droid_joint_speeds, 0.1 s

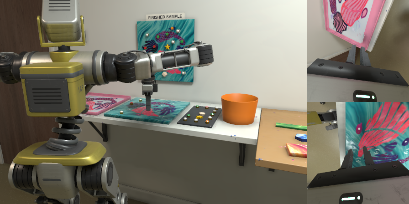R joints 111 72 -119 132 -91 79 -32, 321 -268 62, 1 0 -100, 100 1 1, 30. L joints 117 80 -117 126 -104 56 -59, 445 282 131, 54 -20 -82, -77 28 -57, 14. Torso joints 339. Base. Camera -869 -394 416, 96 8 -27, 8 -100 -2

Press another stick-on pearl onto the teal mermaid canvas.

[0.05, 0.85, 0.06, -0.09, -0.11, 0.31, -0.86, 0.72, 0.00, 0.00, 0.00, 0.00, 0.00, 0.00, 0.00, 0.87, 0.000, 0.000, 0.000, 0.00]
